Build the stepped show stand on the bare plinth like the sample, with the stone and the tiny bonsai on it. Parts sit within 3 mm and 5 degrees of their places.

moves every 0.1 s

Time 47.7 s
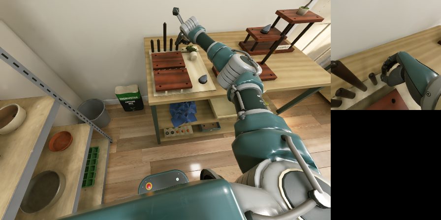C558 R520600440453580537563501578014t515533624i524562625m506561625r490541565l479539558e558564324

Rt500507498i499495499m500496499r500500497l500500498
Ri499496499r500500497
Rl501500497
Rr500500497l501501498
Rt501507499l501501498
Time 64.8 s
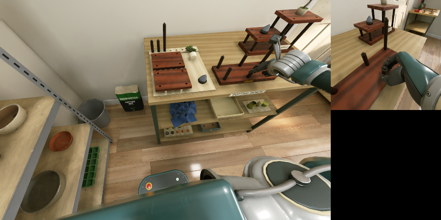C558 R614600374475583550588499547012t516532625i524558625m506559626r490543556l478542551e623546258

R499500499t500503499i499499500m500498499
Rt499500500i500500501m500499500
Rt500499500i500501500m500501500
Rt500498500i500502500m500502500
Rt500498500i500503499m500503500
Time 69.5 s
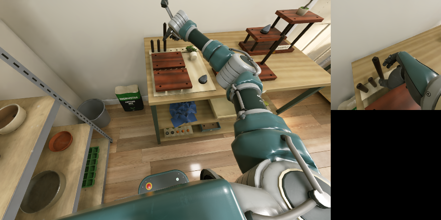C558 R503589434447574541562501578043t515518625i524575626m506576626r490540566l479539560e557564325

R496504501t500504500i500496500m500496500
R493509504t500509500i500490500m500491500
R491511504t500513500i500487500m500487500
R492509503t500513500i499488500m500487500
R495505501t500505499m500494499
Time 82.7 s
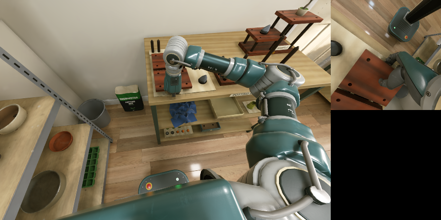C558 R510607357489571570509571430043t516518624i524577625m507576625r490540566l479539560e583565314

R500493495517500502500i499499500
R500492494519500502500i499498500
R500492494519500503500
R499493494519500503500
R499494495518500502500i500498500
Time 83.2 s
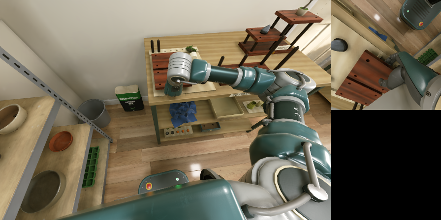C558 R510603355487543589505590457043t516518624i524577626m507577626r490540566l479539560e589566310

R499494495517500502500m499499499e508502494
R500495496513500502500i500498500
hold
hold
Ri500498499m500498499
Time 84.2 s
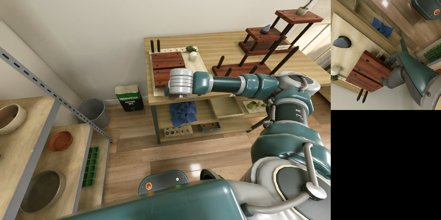C558 R510600355487526596503596474039t515523624i524577625m507577625r490540566l479539560e591567308

Rt500504500
Ri500500501m499500500
Rt500504500i500500501
Rt500503500i500499500
Rt500503500i500499499
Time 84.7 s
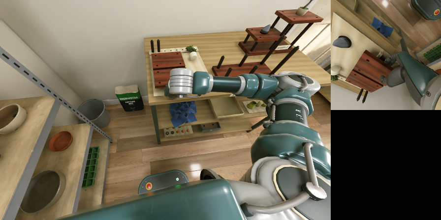C558 R510600355487526596503596474035t515529624i524578626m506578625r490540566l479539560e591567308

Rt500503500
Rt500503500
Rt500503500
Ri500500501
Rt500502500i500500501
Rt500503500i500499500m501500500
Ri500499499
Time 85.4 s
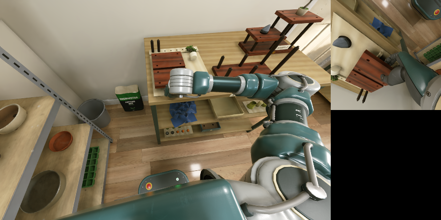C558 R510600355487526596503596474031t515533624i524579626m506579625r490540566l479539560e591567308

Rt500503500
Rt500503500m500499500
Ri499500500
Rt500503500
Rt500503500m500499500
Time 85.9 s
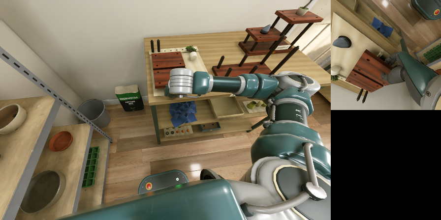C558 R510600355487526596503596474027t515538624i523580625m507580626r490540566l479539560e591567308

hold
Rt499503500
hold
Rt500503500
Rt500501499i500499500m500498499
Rt502512494i500492499m500492498r500500498l500501498
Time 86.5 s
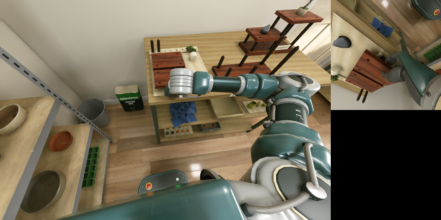C558 R510600355487526596503596474022t515542624i523580625m507579625r490540566l479539560e591567308

Rt503524487i499485498m499485496r500500497l500500497
Rt505531481i499481496m499481494l501500497
Rt504525485r500500497l501500497
R499497498504500500500i499484497m500484495r500500497
R499493496512500501500l500500498
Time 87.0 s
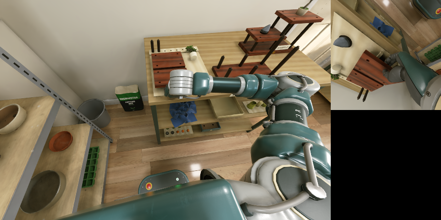C558 R510600354487523597503597478010t516550620i524575625m507575624r491540561l479539555e591567308

R500489495517500503500r500500497l500500498
R501487494519500503500t503525485l500500498
R510484497516500502500
R524482502510500501500m499486496r500501498l500501498
R535481505505500501500
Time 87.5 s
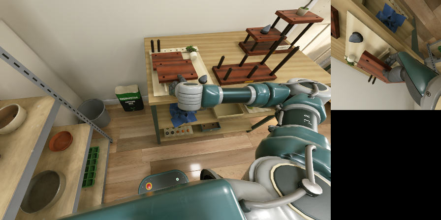C558 R517591354486498599499600502010t517549621i524574625m507574624r491540558l479540553e598568302

R540481506
R542482508502500500500t503526484r499501499l500501499
R542485508502500500500
R543488508502500500500
R543491507r500501499l500501499
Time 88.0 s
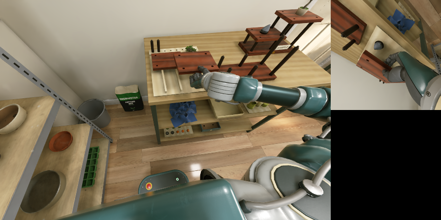C558 R540583359486495599498600505010t516549621i524574625m506574624r490541557l478541551e615557281

R544493507
R544494508502500500500
R544494508
R545494508
R545494508e507488466
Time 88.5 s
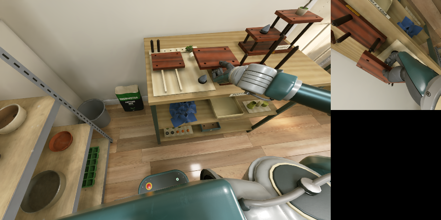C558 R564581364486494599498600506010t516549621i524574625m506574624r490542556l478542551e623548259

R544494508501500500500e504493471
R544493507502500500500
R544494507
R543494507
R542494508
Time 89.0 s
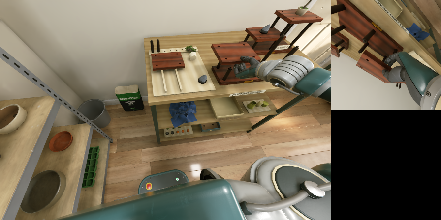C558 R587578368486492599498600507010t516549621i524574625m506574624r490542556l478542551e624544247

R535498506502501500500
R523506503
R511513500501500500500
R503515499
R499512499
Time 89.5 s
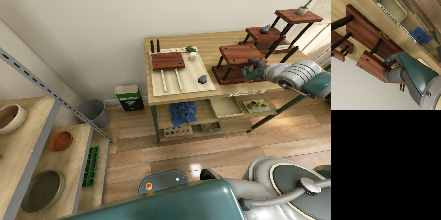C558 R596583370486491599498600509010t516549621i524574625m506574624r490542556l478542551e624542245

hold
hold
hold
hold
R500502497498500498500
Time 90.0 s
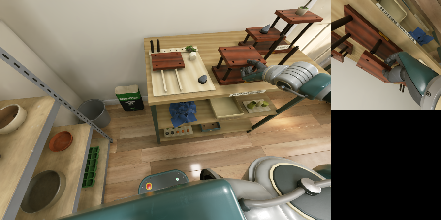C558 R596584370487492599498600508010t516549621i524574625m506574624r490542556l478542551e624543246

R500505496497500497500
R500506497498500498500
R499505499500500499500
R499505499
R499503499
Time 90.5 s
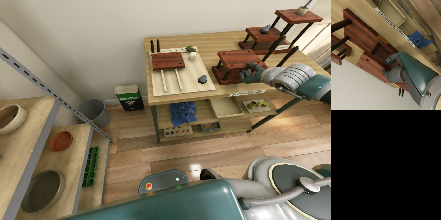C558 R597588369486495599501600505010t516549621i524574625m506574624r490542556l478542551e624543246

R499503499t502526484r500501499
R499503499
hold
Rt502527484i498484496m500485496
hold
hold
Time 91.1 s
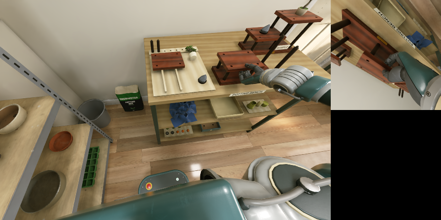C558 R597589369486495599501600505010t516548622i523573625m507573624r490543556l478542551e624543247

R499500499500500500500t501515493i500492499m500493498
Rt500501500i501500500m499500500
Rt500499500i500501500m500501500
Rt500499499i500502500m500502500
Rt500499499i500503500m500502500
Rt500498499i500503500m500503500
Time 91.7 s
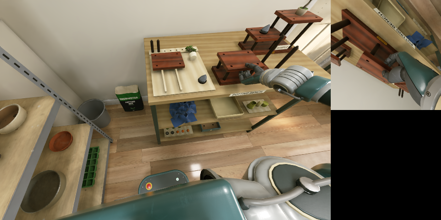C558 R597589369486495599501600505015t516545622i523576625m507575624r490543556l478542551e624543247

Rt499483501i500509500m500509500r500499504l500499503
Rt499469503i500514501m500514501
Rt499466503i500517501m500518501r500498507l501498506
Rt500474501i500514500m500514500r500499504l500499503
Ri500506500m500507500
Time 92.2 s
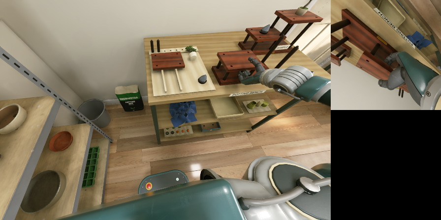C558 R597589369486495599501600505068t515511625i523594626m507594625r490541562l478540556e624543247

Ri500501500m500501500r500500502l501499503
R500499494i500497500m500497500l501499503
R501499484t500499500i500496500m500496500r500500502
R500500476499499498500i500495500m500495500r500500502l500500502
R496499473497497494500i500496500m500496500
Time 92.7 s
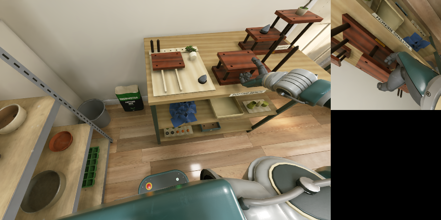C558 R597589364486496599502600504072t515505624i523592626m506592625r490541565l479539559e624541242

R491499476495495490500i500496500m500496500
R486500482493494487500m500498500
R483500488493493485500
R482500491492493484500
R482500492492493484500
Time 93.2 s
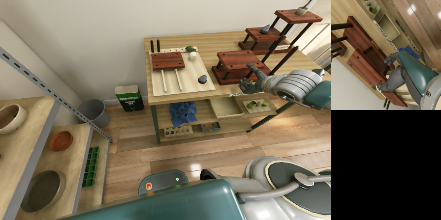C558 R590590355476512596526596494068t515505624i523588626m506589625r490541565l479539560e623536239

R482500494492492485500
R482500497493492485500
R482500499493493484500
R482499501492493484500
R482499502492493485500
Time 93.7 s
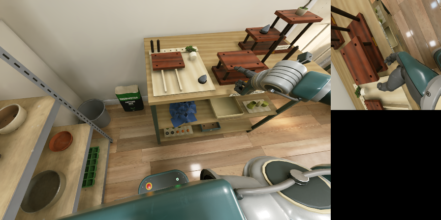C558 R581591353470534589554583487068t515505624i523588626m506589625r490541566l479539560e623539248

R481500503492493485500
R481500504492493484500
R481500504493493484500
R482500503493493485500
R481499503492493485500
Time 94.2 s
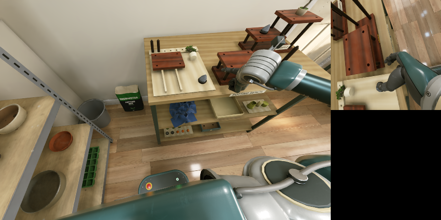C558 R572592355471554579577562485068t515505624i523588626m506589625r490541566l479539560e622549264

R481499503492493484500
R481500503493493484500
R481500503493493484500
R480500503493493485500
R480500503492493485500
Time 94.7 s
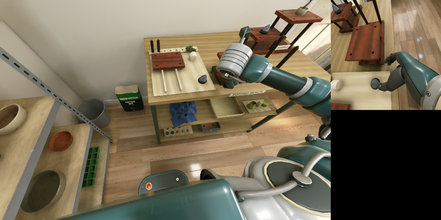C558 R562593356480572566593536489068t515505624i523588626m506589625r490541566l479539560e614560283

R481500503492493484500
R480500503493493484500e480503530
R480501505493493485500e481487529
R482500507493493486500e482474527
R487505510494495488500e485472522
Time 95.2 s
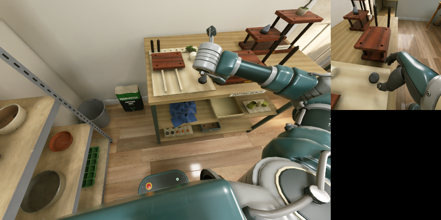C558 R553594359494584553600508499068t515505624i523588626m506589625r490541566l479539560e603558299

R492513512497497492500e488485515
R496519512e492492509
R499520510e495497505
R500513507500500500500
R499506502
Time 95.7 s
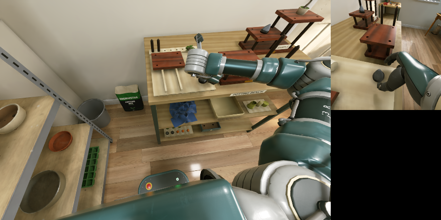C558 R552602365498586551600501501068t515505624i523588626m506589625r490541566l479539560e598552304

hold
hold
hold
R499504502t500505500i500496500m500495500
R499510506
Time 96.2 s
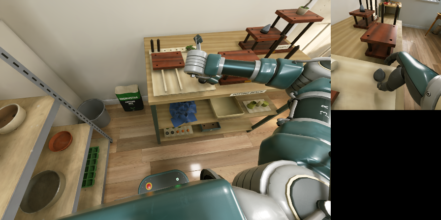C558 R551604366498586551600501502064t515507624i523587626m506587625r490541566l479539560e598553305

R499513507500499500500t500505500i500496500m500495500
R499512507t500505500i500496500m500495500
R499511506t500505500i500496500m500495500
R498510506i500496500m500495500
R498506503t500504500i500495500m500495500
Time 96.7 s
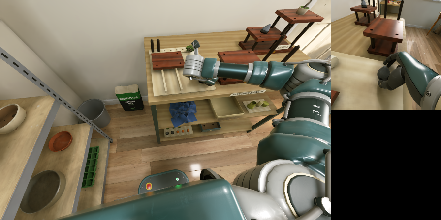C558 R551610370498586550600501502051t515514624i523581626m506579625r490541566l479539560e596555306

R499501500t500504500i500495500m500495500
Rt500504500i500495500m500495500
Rt500504500i500495500m500495500
Rt500504500i500494500m500495500
Rt500504500i500494500m500495500
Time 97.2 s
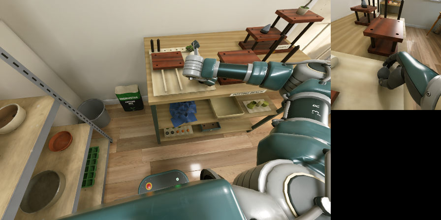C558 R551610370498586551600501502039t515518624i523572626m506573626r490541566l479539560e596556306

Rt500499500i500494500m500500499
Ri500494500m500501500
Ri500494500
Rt500503500i500499500m500499500
Rt500509499i500498499m500496499r500500499l500500499
Rr500500497l501500497
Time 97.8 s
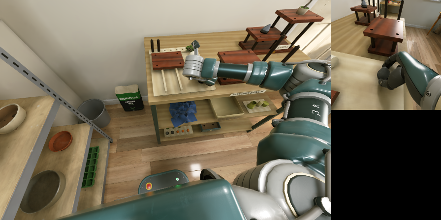C558 R551610370498586551600501502037t515518625i524568626m506572625r490541565l479539560e596556306

R499500499499500500500t500509499i500496499m500496499
Rt501509499i499495499r500500497
R500499499500500500500t501510499i499494499m500495499r500500497l500500497
Rt501511499
Rt501511498i499494498r500500497
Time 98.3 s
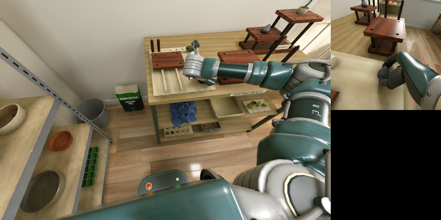C558 R551610370498587550600501502035t515519625i524568626m507571625r491541561l479539555e596556306

R499500499r500500497l501501498
Ri499494498l501501498
R499499499
R499491499t501511498i499493499m499496499r499501498l500501498
R500480499t501512498
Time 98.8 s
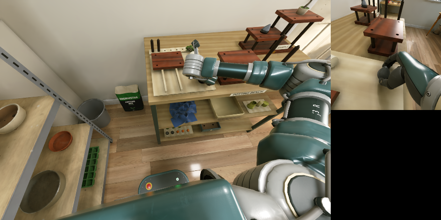C558 R551609370498587550600501502034t515520624i524568625m507571625r491541558l479540553e596555306

R501468500t501510499
R502460500t501510498r500501499l499501499
R504456501t501511498
R509455502t501513498i499492498m500495499r500502499
R519461505t502514497i499491497m500494498
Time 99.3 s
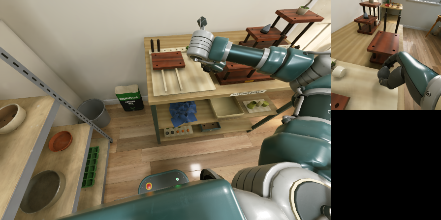C558 R553589371497587550600501503034t515520624i523568626m506571625r490542556l478542551e598548304

R529469508
R537480511
R541488512t501514497i499492498
R543493512
R543494512
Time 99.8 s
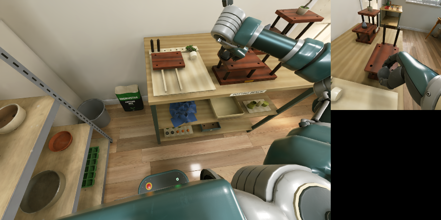C558 R573579377497587550600502503033t516520624i524567625m506570625r490543556l478542551e606546295

R542494512
R538495511
R528498507e507497489
R517503504e504498494
R507508501
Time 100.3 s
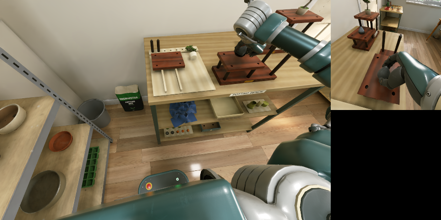C558 R590579382497586550600502503033t516520624i524567625m506570625r490543556l478542551e611546289

R502513499
R499508499
hold
hold
R499499498
hold
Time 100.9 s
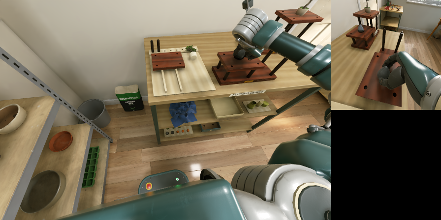C558 R591583382497586550600501503033t516520624i524567625m506570625r490543556l478542551e611547288

hold
R500502499
R500505500
R500506500
R499504500
R499502499
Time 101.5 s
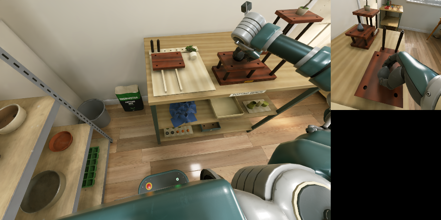C558 R591585383498586550600501503033t516520624i524567625m506570625r490543556l478542551e611548288

R499500498500499499500
hold
R499500499500500500500
Rt500511498i499494499m500496499
Rt500504500i500498500m500499500
